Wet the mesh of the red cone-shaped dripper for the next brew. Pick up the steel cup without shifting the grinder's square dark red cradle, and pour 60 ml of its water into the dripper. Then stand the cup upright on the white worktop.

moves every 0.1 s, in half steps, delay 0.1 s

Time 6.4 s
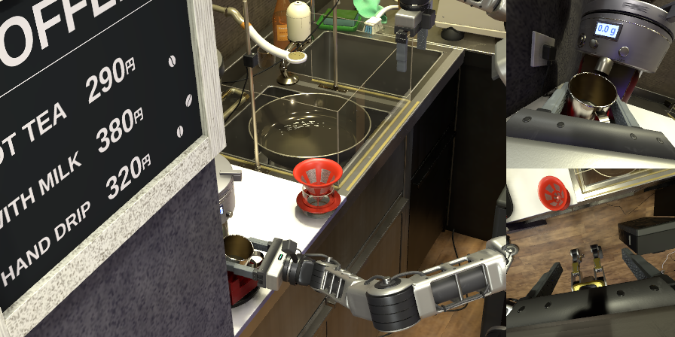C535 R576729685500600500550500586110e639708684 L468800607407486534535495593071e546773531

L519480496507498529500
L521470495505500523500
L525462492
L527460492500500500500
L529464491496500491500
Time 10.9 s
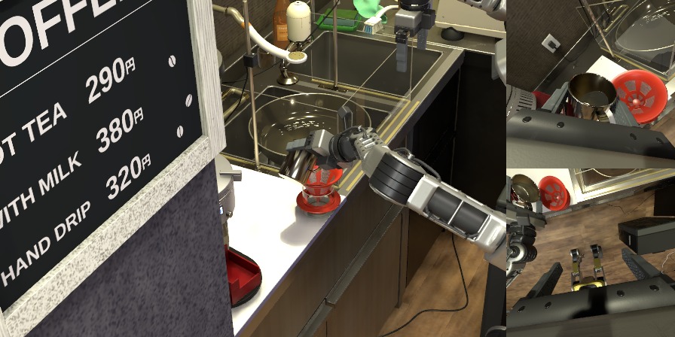C535 R576729685500600500550500586110e639708684 L509783673434548558568571519071e553731574

L500522502479500515500
L503526503477500517500
L503522503479500517500
L500514502481500515500
L500504502482500512500
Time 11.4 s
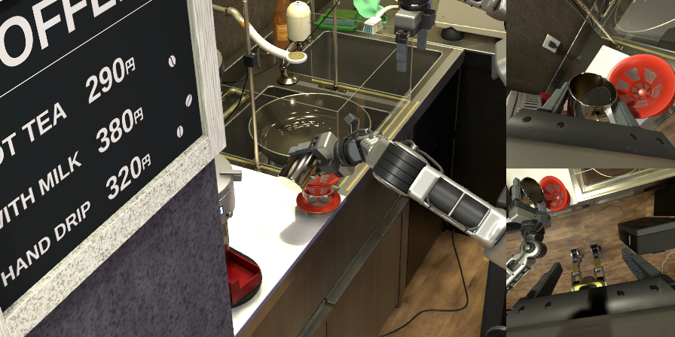C535 R576729685500600500550500586110e639708684 L509788674428548549558581506071e555731581

L502498502486500511500
L502498502490500509500
L502498500492500508500
L502498502492500508500
L502498502491500506500
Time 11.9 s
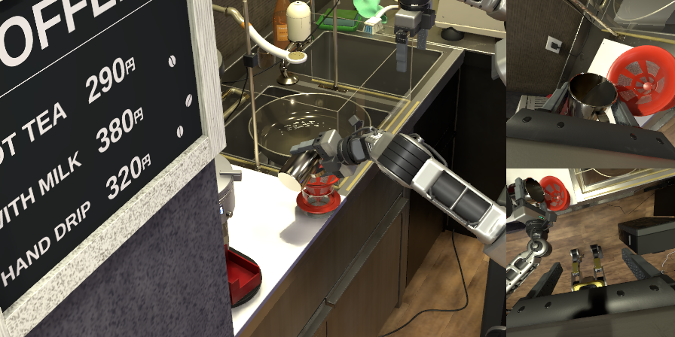C535 R576729685500600500550500586110e639708684 L510788674423546544550587495071e558730586

L500498502491500506500
L500498502493500506500
L502498502493500506500
L502500502493500506500
L502500502493500506500
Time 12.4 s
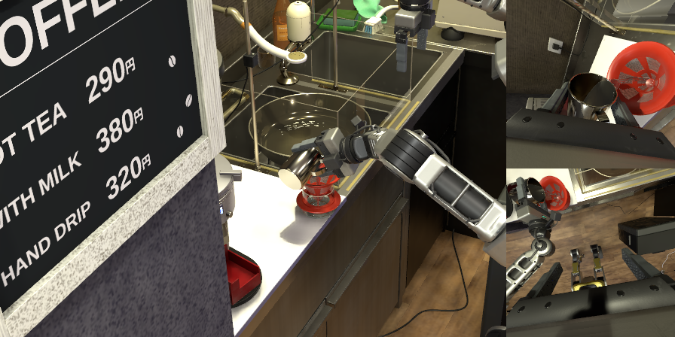C535 R576729685500600500550500586110e639708684 L510788675421546541546588490071e560729588

L500500500493500506500
L500498500495500505500
L500498502497500503500
L502500502497500503500
hold
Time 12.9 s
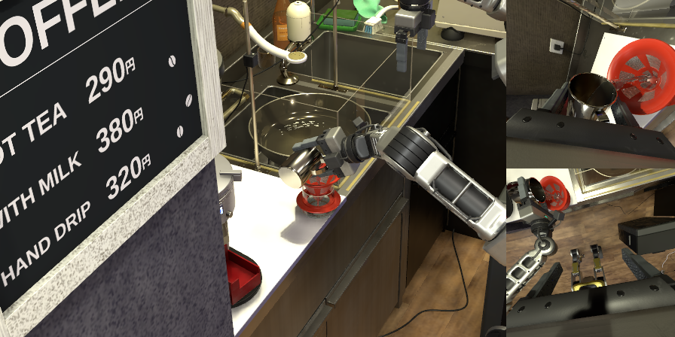C535 R576729685500600500550500586110e639708684 L510788675419544538542589485071e561729591

L500500500498500502500
hold
hold
hold
L500498498503500497500
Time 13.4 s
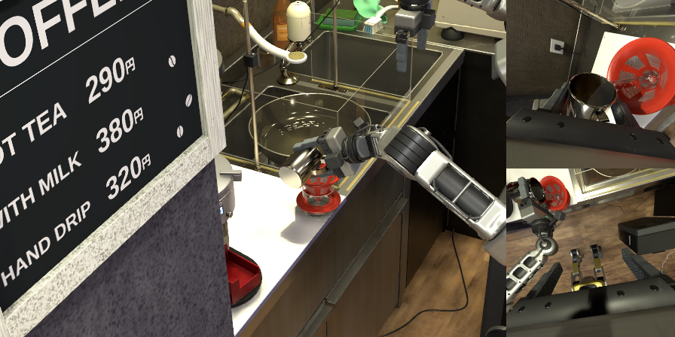C535 R576729685500600500550500586110e639708684 L510788675418544538541590484071e561729591

L500498498508500492500
L499498496516500488500
L497500495521500485500
L497502495523500483500
L497502495524500480500
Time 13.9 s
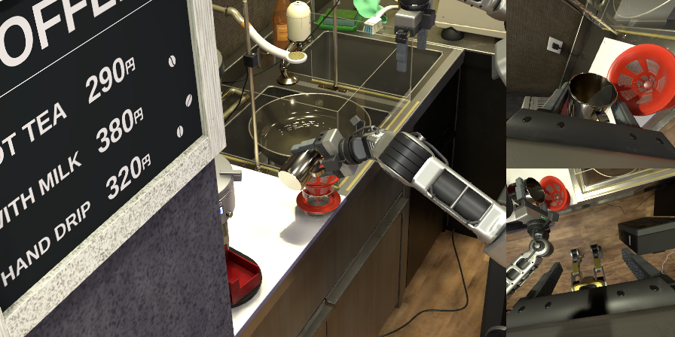C535 R576729685500600500550500586110e639708684 L510788674424547545552586498071e557730585

L497500497526500480500
L497498497526500480500
L497494497525500482500
L497490497521500485500
L500492498516500488500
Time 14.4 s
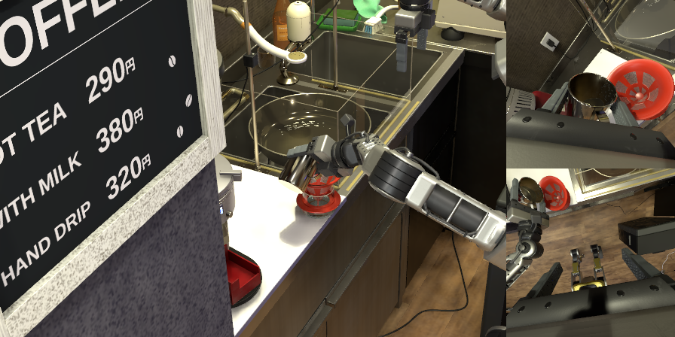C535 R576729685500600500550500586110e639708684 L509787673433548556566573517071e552734576

L500496500510500491500
L500498500
L500498498502500500500
L500498500
hold
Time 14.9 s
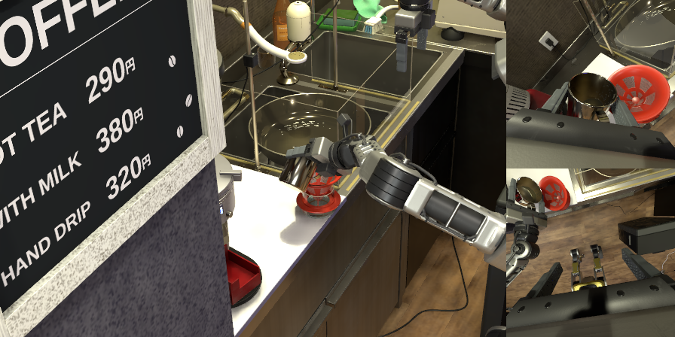C535 R576729685500600500550500586110e639708684 L509787673435548559569569521071e551735574

hold
L496498499502500498500
L492498500507500494500
L484498500512500491500
L476500501518500488500
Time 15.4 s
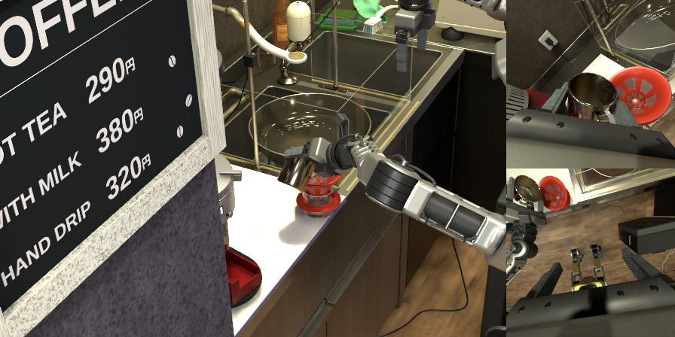C535 R576729685500600500550500586110e639708684 L507787673436548561572565524071e550736572

L466502502525500482500
L459506501528500479500
L455512500530500479500
L455518500530500479500
L453526502530500477500
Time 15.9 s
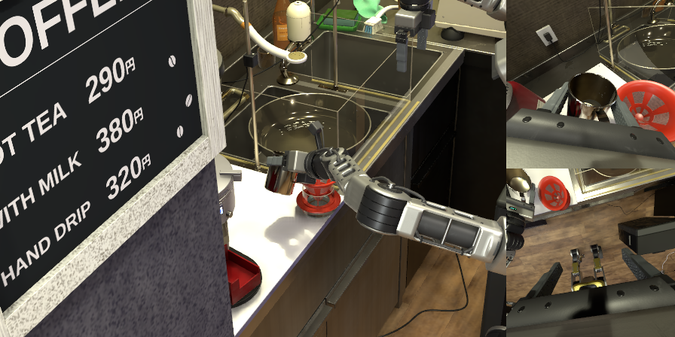C535 R576729685500600500550500586110e639708684 L497789674444542571581545537071e545745567

L453532502530500477500
L453540500530500479500
L452546499530498479500
L459554499528498479500
L467558499525500482500
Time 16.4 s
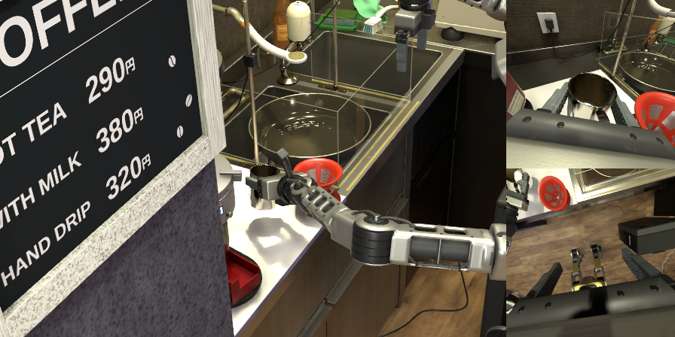C535 R576729685500600500550500586110e639708684 L483801674453531582588512546071e541767566

L477556499519500485500
L487550499512500491500
L496536499
L498524498502500500500
L500514500
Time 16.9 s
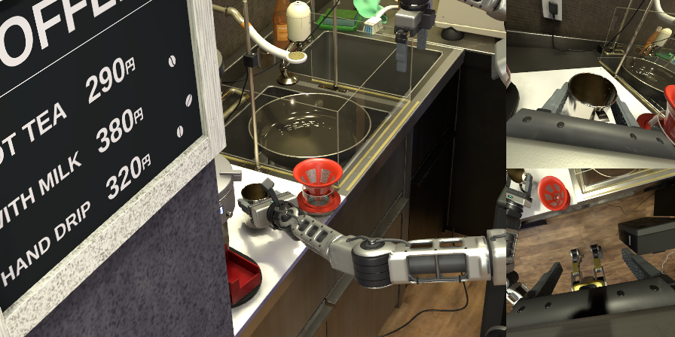C535 R576729685500600500550500586110e639708684 L480813673455526585589500547071e542779568

L500508502
L500502500
hold
hold
hold
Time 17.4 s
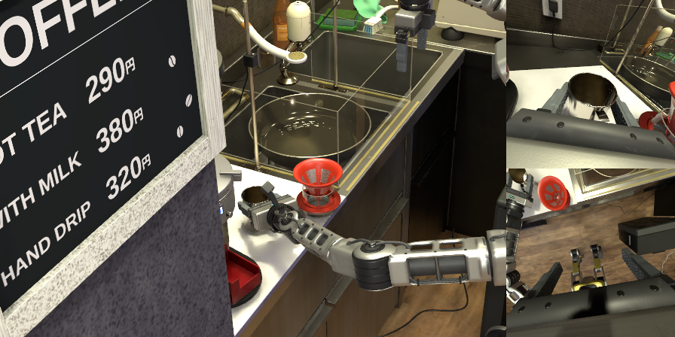C535 R576729685500600500550500586110e639708684 L480814673455526586589500547071e543781568

L500500500500500500517
hold
hold
hold
L503502495
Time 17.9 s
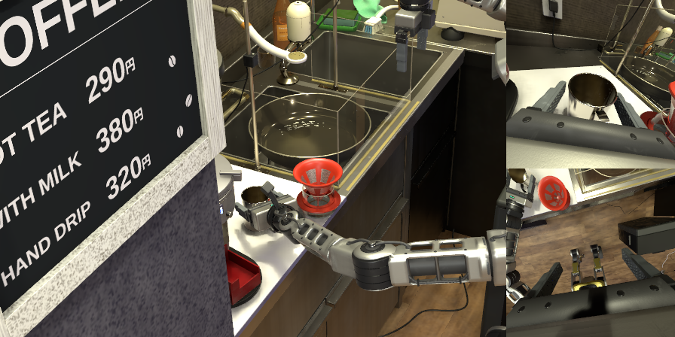C535 R576729685500600500550500586110e639708684 L479814673455526586589500547088e543781568

L509500486
L516498470
L524498451
L531492440
L536488432
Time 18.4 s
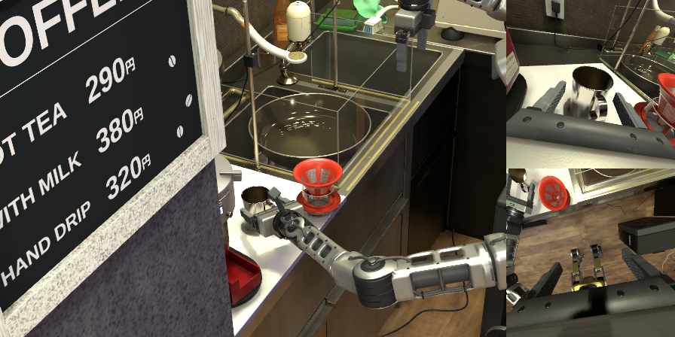C535 R576729685500600500550500586110e639708684 L484814665455526585588500547088e542783559

L534482435
L532476441
L525476455
L518480469
L509486484
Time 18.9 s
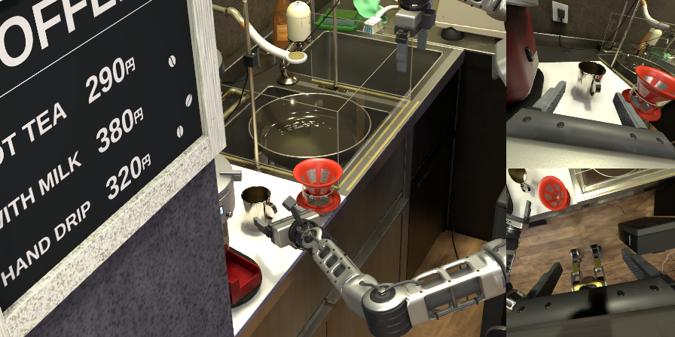C535 R576729685500600500550500586110e639708684 L492808650455526585588500547088e545783538

hold
L502498500
hold
hold
hold
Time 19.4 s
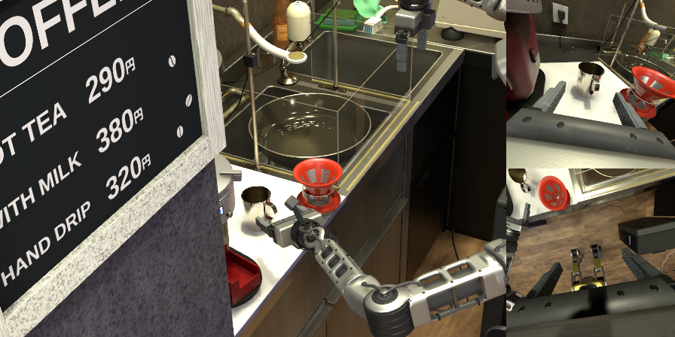C535 R576729685500600500550500586110e639708684 L493807649455526586589500547088e545781536

hold
hold
hold
hold
hold
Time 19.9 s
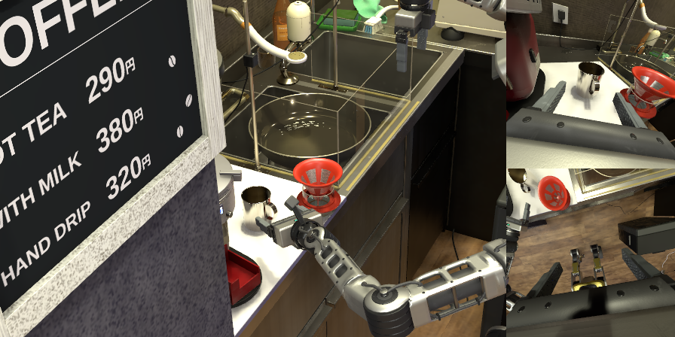C535 R576729685500600500550500586110e639708684 L493807649455526586589500547088e545781536

hold
hold
hold
hold
hold
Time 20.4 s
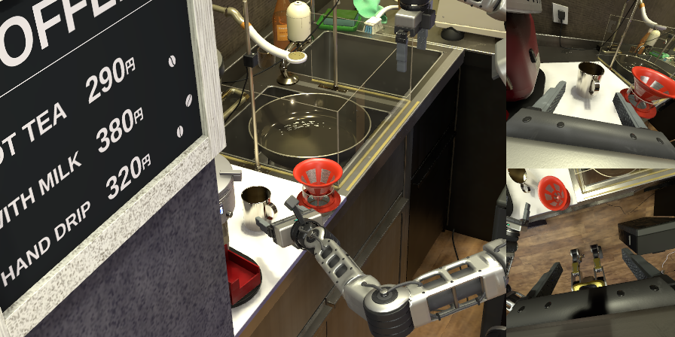C535 R576729685500600500550500586110e639708684 L493807649455526586589500547088e545781536

hold
hold
hold
hold
hold
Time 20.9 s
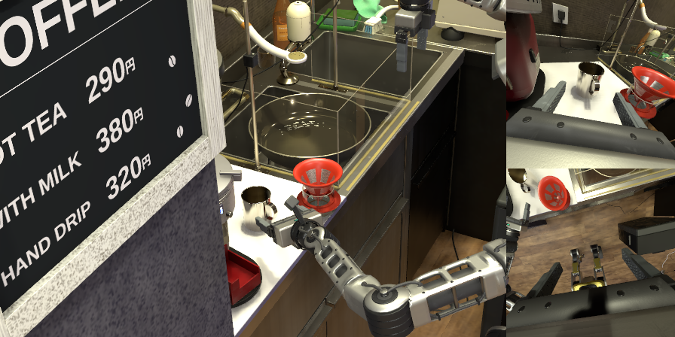C535 R576729685500600500550500586110e639708684 L493807649455526586589500547088e545781536

done
